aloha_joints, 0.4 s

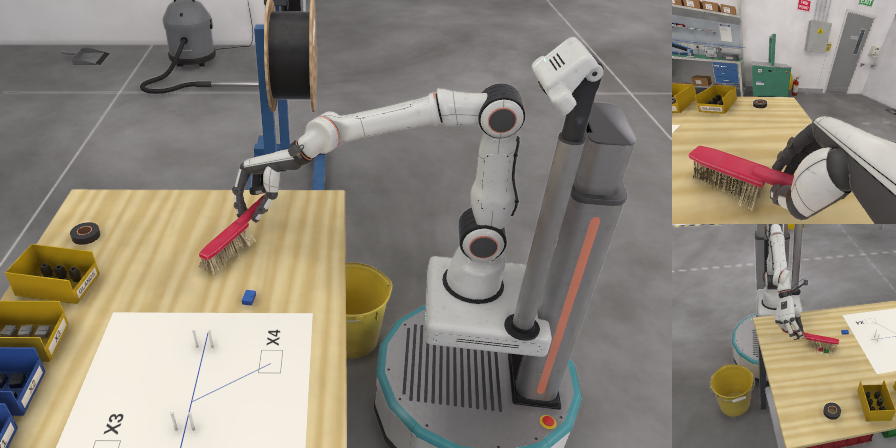R joints -1 -5 112 9 28 12, 664 91 864, 24 43 -87, 93 -35 8, 16, tips 20 46 177, 34 83 179, 9 83 177, -14 61 79, -31 59 72. Torso joints 208. Camera 254 1300 1774, 12 -79 -60, -99 -15 0
[-0.022, -0.085, 1.953, 0.163, 0.494, 0.201, 0.12, 0.020, 0.046, 0.177, 0.034, 0.083, 0.179, 0.009, 0.083, 0.177, -0.014, 0.061, 0.079, -0.031, 0.059, 0.072, 0.208]

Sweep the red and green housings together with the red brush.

[-0.071, 0.028, 1.837, -0.298, 0.458, 0.786, 0.01, 0.025, 0.073, 0.167, 0.031, 0.068, 0.173, 0.008, 0.073, 0.173, -0.014, 0.060, 0.079, -0.030, 0.059, 0.072, 0.208]
